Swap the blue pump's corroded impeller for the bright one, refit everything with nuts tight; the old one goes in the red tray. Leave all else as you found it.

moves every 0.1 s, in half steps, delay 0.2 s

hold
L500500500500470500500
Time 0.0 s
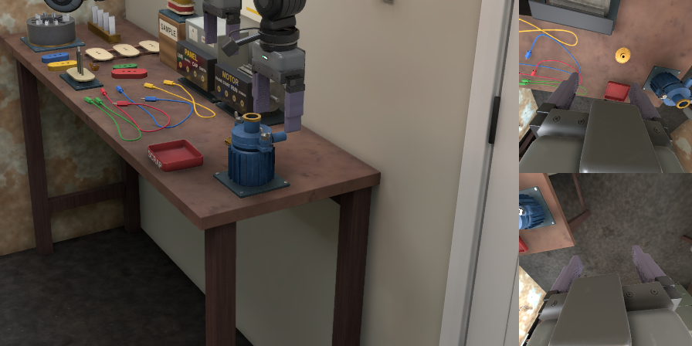C525 R508639602500600500550500413094e454540563 L481647737500600500550500413094e393613739

L500500500500426500500
L500500500500430500500
L500500500500466500500
hold
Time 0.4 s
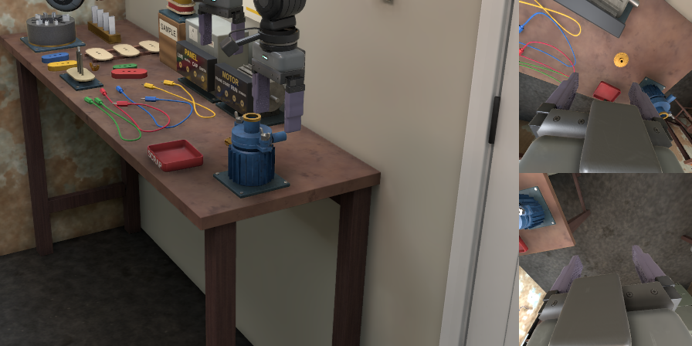C525 R508639602500600500550500413094e454540563 L481647737500600500576500435094e394612740

hold
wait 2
R500498500 L500498500
R500490500e500490500 L500490500e500490500
R500476500e500474500 L500476500e500474500
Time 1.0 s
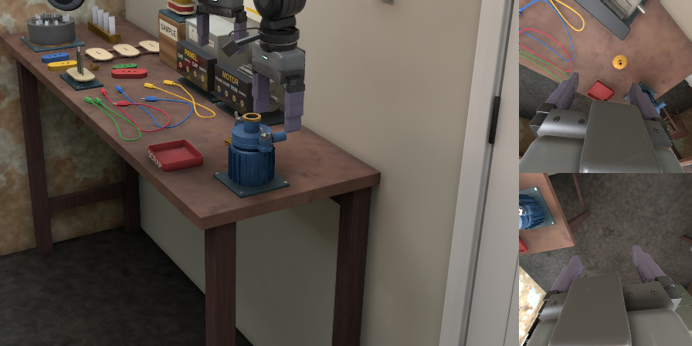C525 R508639602500600500550500413094e454540563 L481647737500600500581500441094e394612740

R500462500e500462500 L500462500e500462500
R500452500e498460499 L500452500e501458502
R500450500e497460497 L500450500e502458501
R500454500e498462499 L500454500e502458501
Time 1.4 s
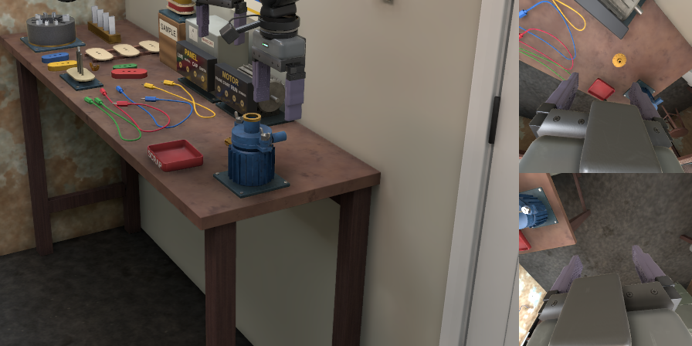C525 R508631602500600500550500413094e454533563 L480639737500600500581500441094e394604741

R500458500e500460500 L500458500e500458500
R500460500e501458502 L500460500e500458500
R500460500e500458500 L500460500e500460500
R500464500e501458502 L500464500e499460498
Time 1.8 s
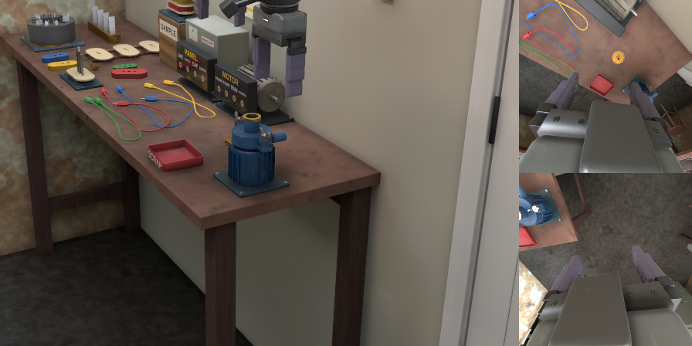C525 R508622602500600500550500413094e454526563 L480630737500600500581500441094e394597741

R500476500e505458505 L500476500e497464497
hold
hold
hold
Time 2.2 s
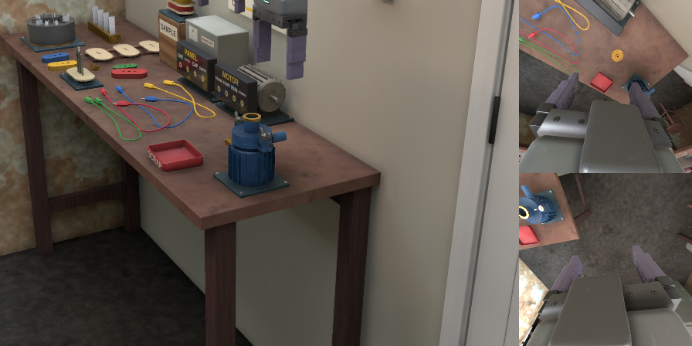C525 R509616602500600500550500413094e454516563 L481624737500600500581500441094e394588740

hold
hold
B500499499
B502496492
B505491480
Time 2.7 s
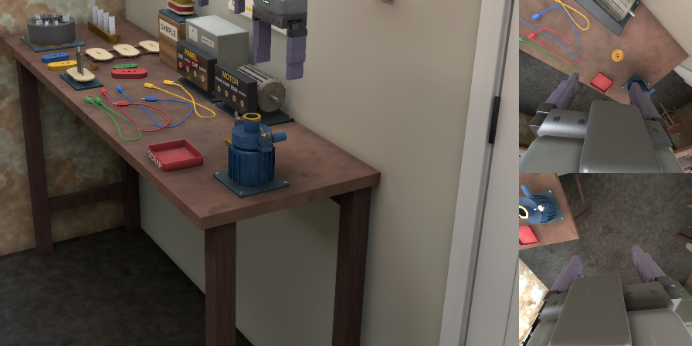C525 R508616602500600500550500413094e454516563 L481624737500600500581500441094e394588740

B508484466
B510478454
B512473445
B513469437
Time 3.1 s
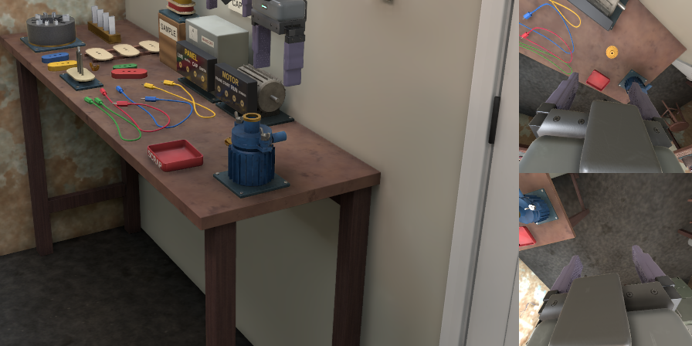C525 R507616592500600500544500410094e451516556 L487624728500600500577500436094e401588736

B514466431
B515464427
B516464427
B515465429
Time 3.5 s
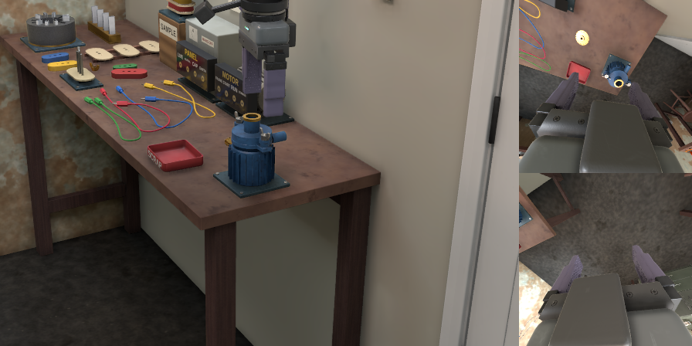C525 R500616556500600500527500404094e437516531 L506624693500600500564500423094e423588718

B514468433
B512471440
B510476450
B509481460
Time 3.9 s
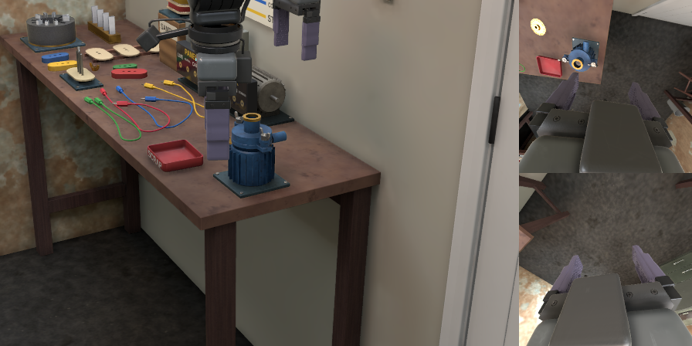C525 R483615517500600500505500400094e417516507 L519624650500600500545500411094e444588692

B506487472
B503493486
hold
R500500503
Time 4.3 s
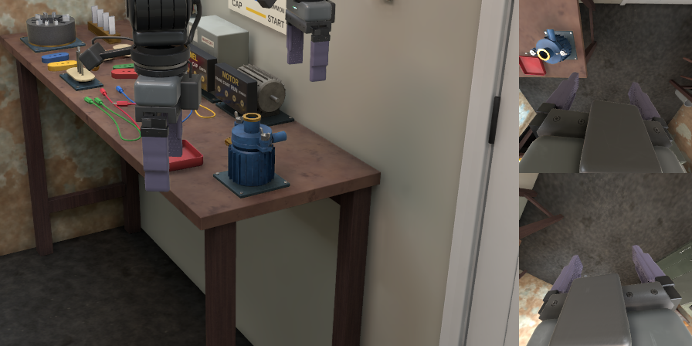C525 R469615497500600500492500400094e402516496 L522624624500600500533500406094e453588676

hold
hold
hold
E506501
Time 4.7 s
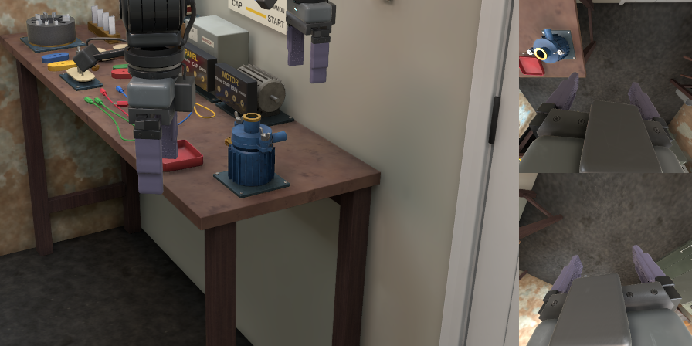C525 R468615496500600500491500400094e401516495 L522624623500600500533500406094e453588675

E525504
E552508
E584513
E612517
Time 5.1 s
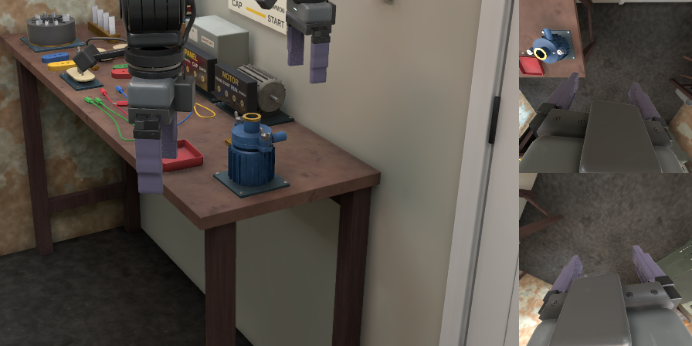C525 R468615496500600500491500400094e401516495 L522624623500600500533500405094e453588675

E635521
E649523
E656524
E653524
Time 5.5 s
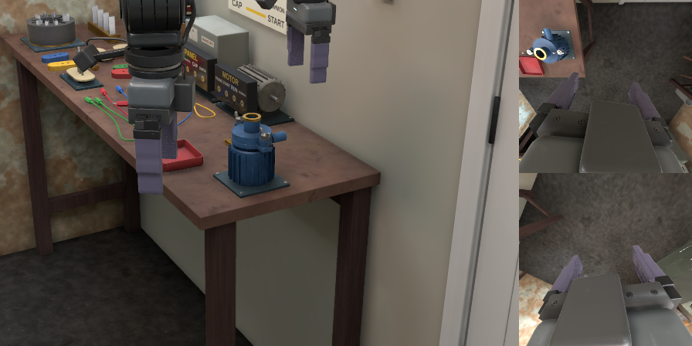C525 R468615496500600500491500400094e401516495 L522624623500600500533500405094e453588675

E642522
E622519
E595514
E562509
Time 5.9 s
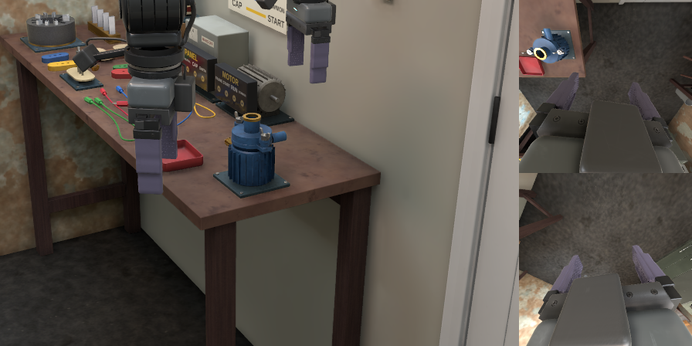C525 R468615496500600500491500400094e401516495 L522624623500600500533500405094e453588675

hold
hold
hold
hold
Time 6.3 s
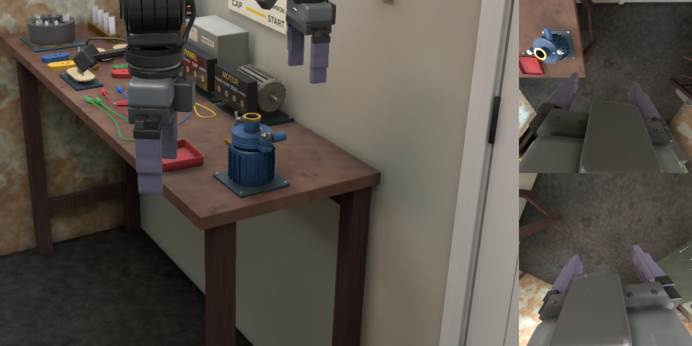C525 R468615496500600500491500400094e401516495 L522624623500600500533500405094e453588675

hold
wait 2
L493512520500508500500
L484526543500516500500
L474544567500526500500
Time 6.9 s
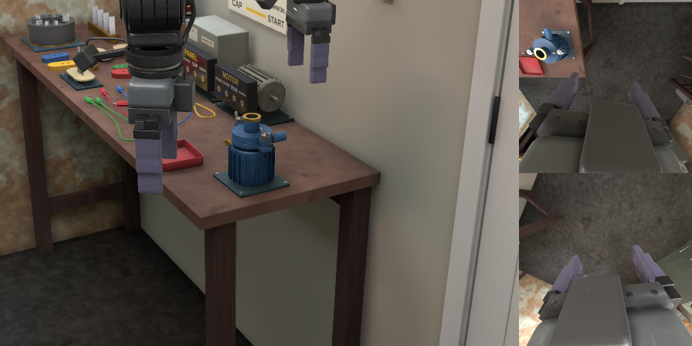C525 R468615496500600500491500400094e401516495 L522624623500600500532500405094e453588675

L469552581500532500500
L464558590502536501500
L466558591500538500500
L466560591500538500500e422536540
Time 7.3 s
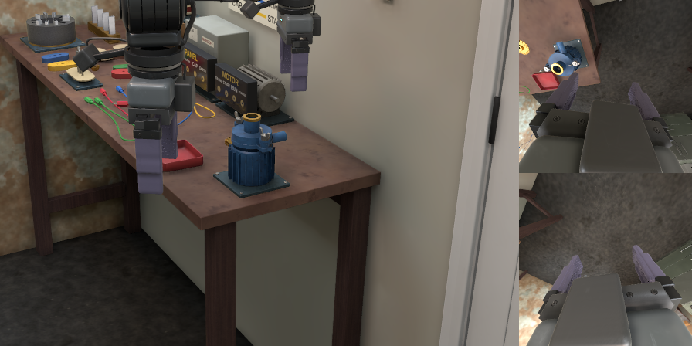C525 R468615496500600500491500400094e401516495 L516634639500600500511500401094e445597685

L463560592500536500500e417530526
L465558589500534500500e425524522
L469552584500532500500e439516520
L476540564500526500500
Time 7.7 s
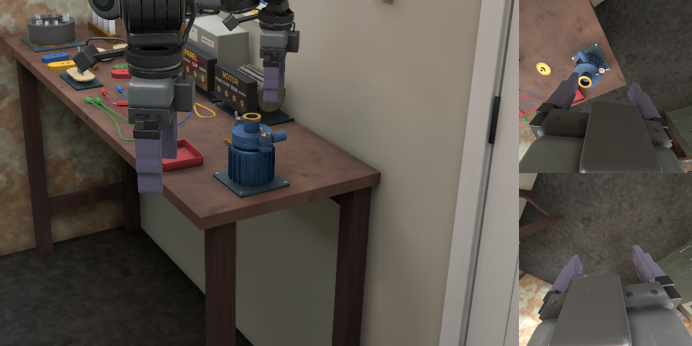C525 R468615496500600500491500400094e401516495 L508647659500600499482499402094e428605694

L483526540502518501500
L493512520
L498504506500502500500
hold
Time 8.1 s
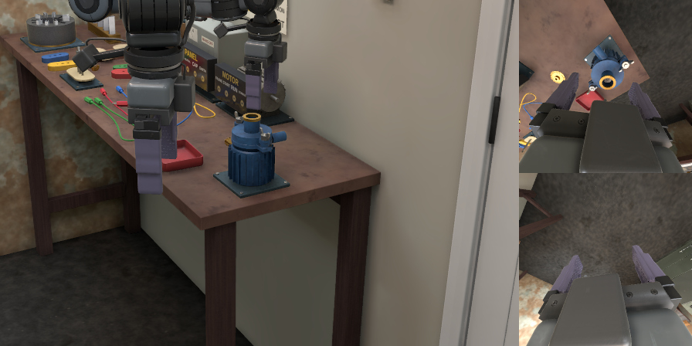C525 R468615496500600500491500400094e401516495 L503655672500600500465500406094e417608698

hold
L483506517501530498460
L464514533501564498460
L450522542502580501460
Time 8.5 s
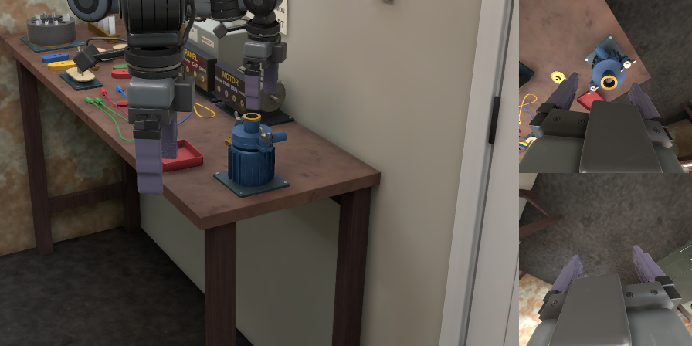C525 R468615496500600500491500400094e401516495 L503655672500600500462500408094e417608698

L453528540500582500500
L467536528500556500460
L483538513500526500460
L496524505500510500465
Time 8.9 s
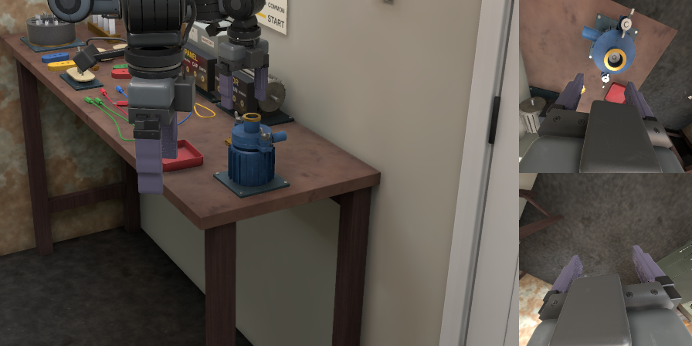C525 R468615496500600500491500400094e401516495 L493661681500600500417500444070e406608699

hold
hold
hold
L500500500
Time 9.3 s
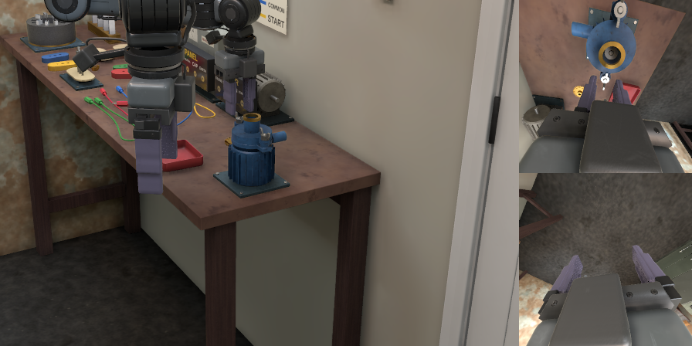C525 R468615496500600500491500400094e401516495 L492665682500600500413500450028e404608700

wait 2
L500512500
L500522500
L500524500
L500522500500500500472
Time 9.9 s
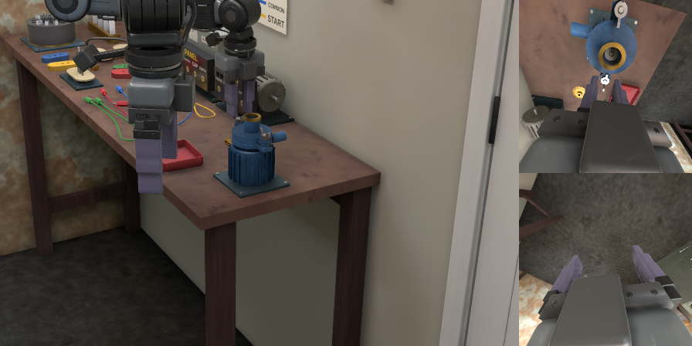C525 R468615496500600500491500400094e401516495 L492668682500600500413500450028e404608701

L500512500
hold
hold
hold
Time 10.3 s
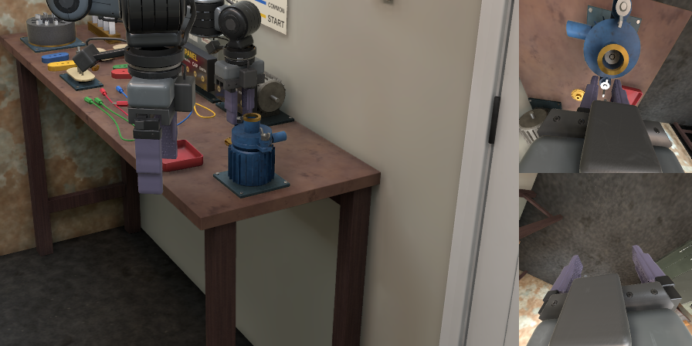C525 R468615496500600500491500400094e401516495 L492671682500600500413500450025e404608702

hold
L500500500500494500500
L501500498500456500500
L501500498500416500500
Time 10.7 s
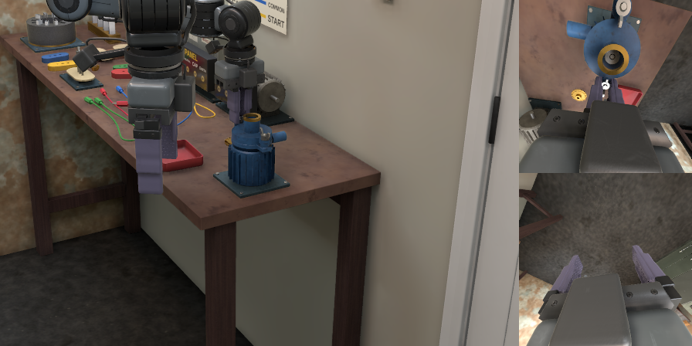C525 R468615496500600500491500400094e401516495 L492671682500600500414500448015e404608702

L501500498500402500500
L500500500500398500500
L500500500500398500500
L501500498500398500500
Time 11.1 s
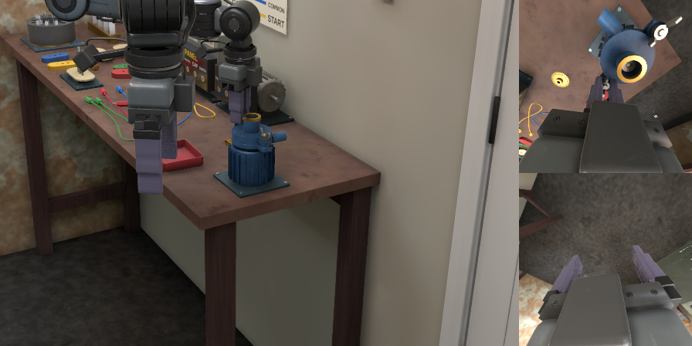C525 R468616496500600500491500400094e401516495 L492671682500600500459500409015e404608703

L501500498500398500500
L501500498500406500513
L501500498500442500500
hold
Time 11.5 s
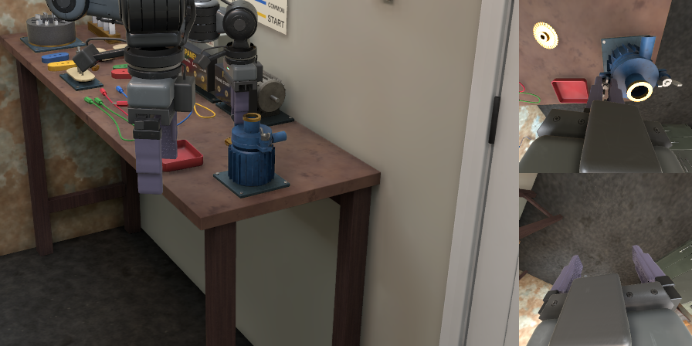C525 R468616496500600500491500400094e401516495 L492671682500600500542500409015e405608703

L501500498500498500500
L500500500
hold
L499496502
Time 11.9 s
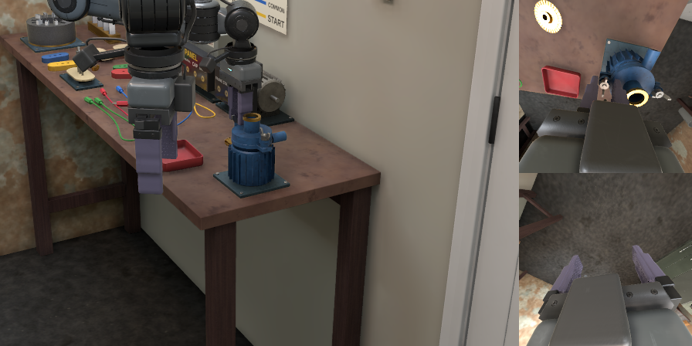C525 R468615496500600500491500400094e401516495 L492671682500600500550500414028e405608703

L499480502
L498468503
L492476519
L486490529500500500472
L489498522
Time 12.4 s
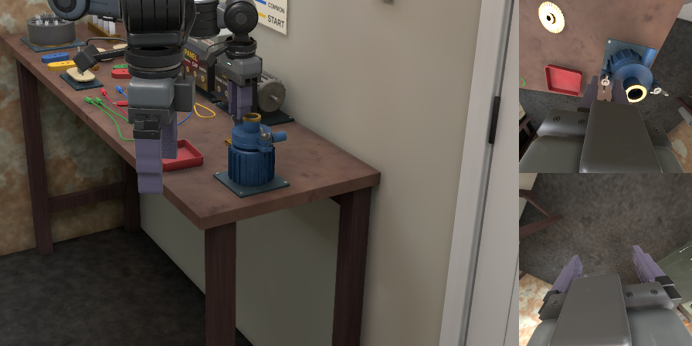C525 R468615496500600500491500400094e401516495 L492667682500600500550500413028e405608704

hold
hold
hold
hold
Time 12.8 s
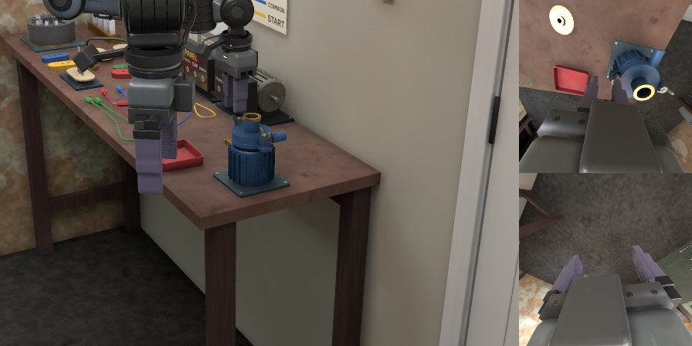C525 R468615496500600500491500400094e401516495 L490665687500600500550500413015e402608706

hold
hold
L499516502
L496530499
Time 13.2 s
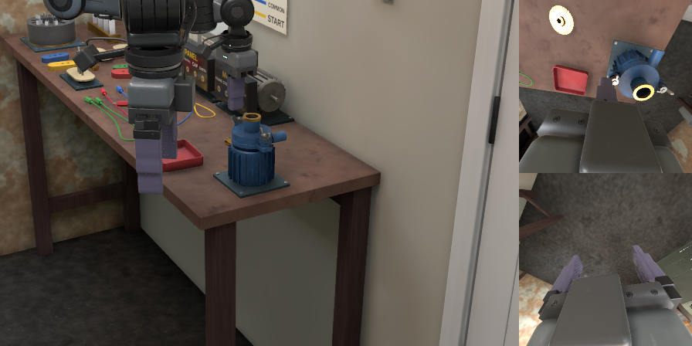C525 R468615496500600500491500400094e401516495 L490665687500600500550500413000e402608706

L484522491
L476506482
L478500479
L490500476
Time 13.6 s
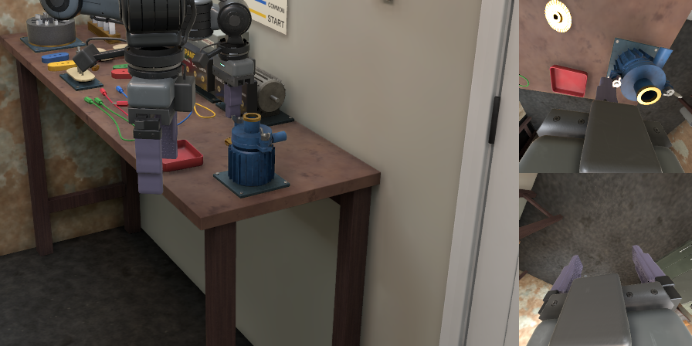C525 R468615496500600500491500400094e401516495 L487669685500600500550500413000e401608704

L509500467
L521500461
L526500467
L531498485
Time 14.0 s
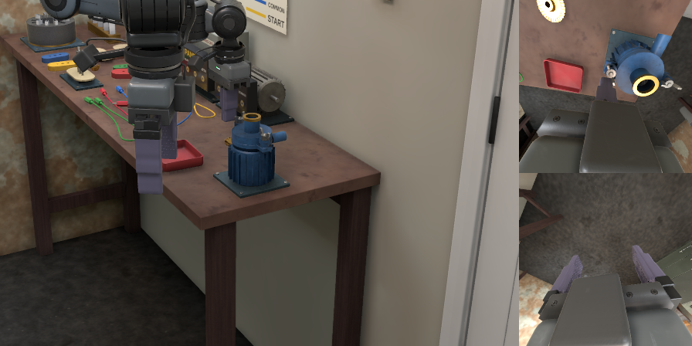C525 R468616497500600500491500400094e401516495 L487670680500600501550501414000e401608705

L542498510
L553500526
L545498530
L517498532
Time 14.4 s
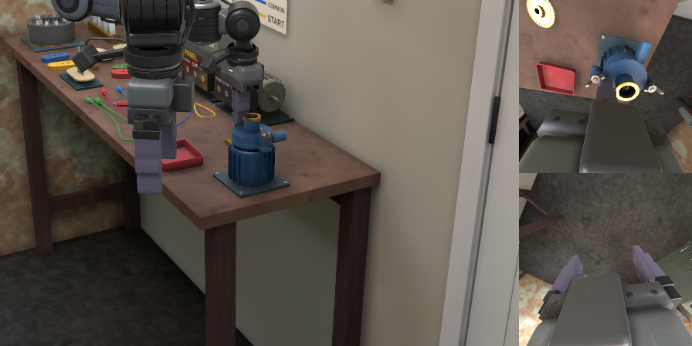C525 R468615496500600500491500400094e401516495 L496670679500600500550500413000e410608701

L489502536
L477502542
L473502534
L471500516
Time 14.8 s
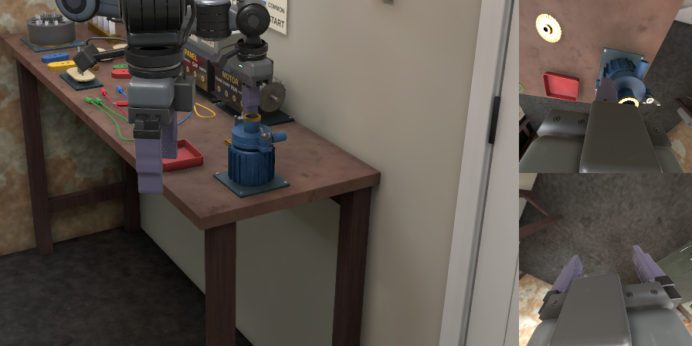C525 R468615496500600500491500400094e401516495 L496669686500600500550500413000e408608702

L459500488
L447502471
L456502468
L482500470
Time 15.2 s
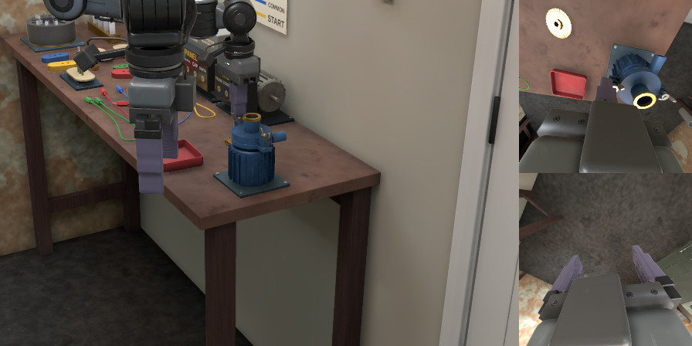C525 R468615496500600500491500400094e401516495 L488669686500600500550500413000e400608705

L510498465
L523500458
L527500466
L531498485
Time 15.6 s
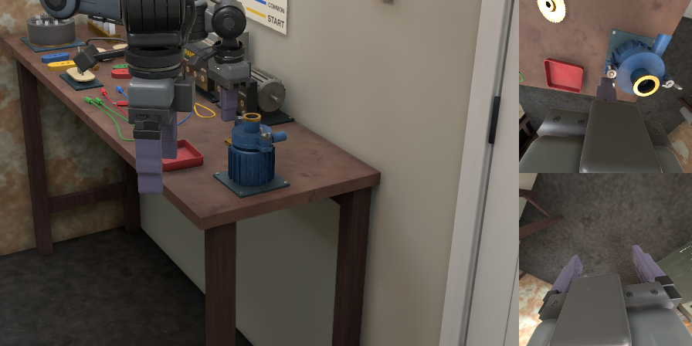C525 R468616497500600500491500400094e401516495 L487669680500600501550501414000e400608705

L542500510
L553500526
L544498532
L517498532
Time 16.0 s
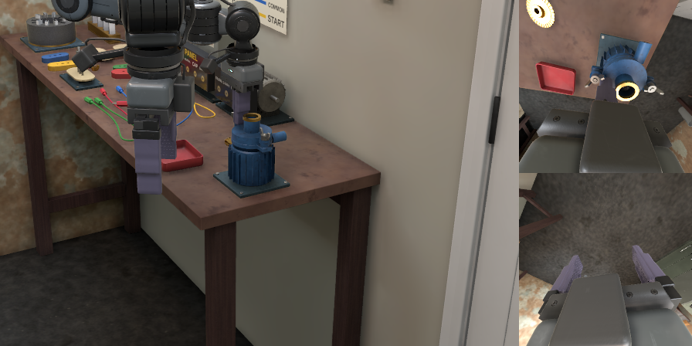C525 R468615496500600500491500400094e401516495 L496670679500600500550500413000e410608701

L490502535
L480502542
L474502536
L468500517
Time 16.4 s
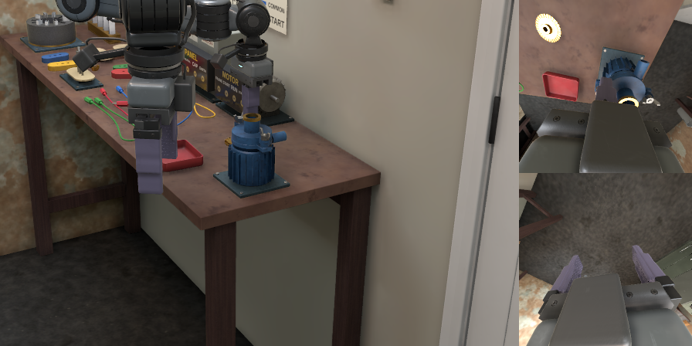C525 R468615496500600500491500400094e401516495 L497669685500600500550500413000e410608701

L457500488
L447502471
L456502468
L482500470
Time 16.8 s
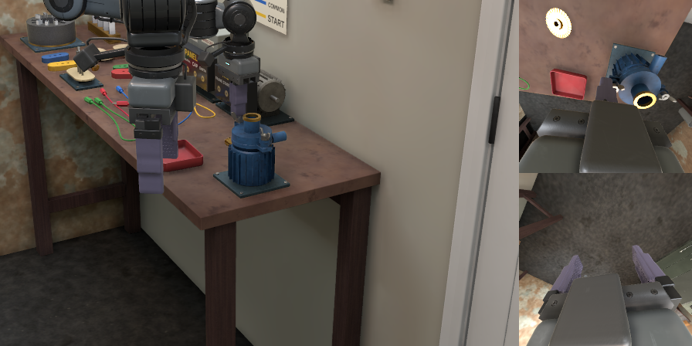C525 R468615496500600500491500400094e401516495 L489669687501600500550500414000e403608704

L510498465
L523500458
L527500466
L529498484
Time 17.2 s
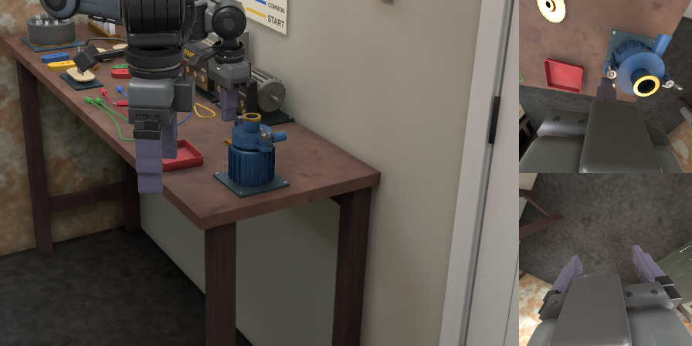C525 R468616497500600500491500400094e401516495 L487670680500600501550501414000e400608705

L541498512
L554500527
L545498530
L516498529
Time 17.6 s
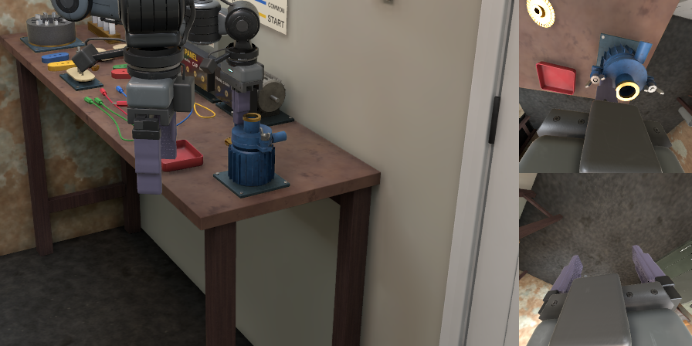C525 R468615496500600500491500400094e401516495 L496670679500600500550500413000e410608701

L489502536
L478502544
L478502534
L485498514
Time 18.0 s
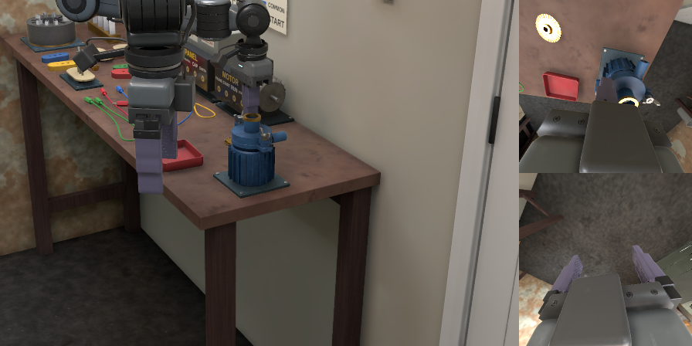C525 R468615496500600500491500400094e401516495 L496669686500600500550500413000e408608702

L494482501
L498468499500508500528
L498476496500544500500
L495492489500580500500
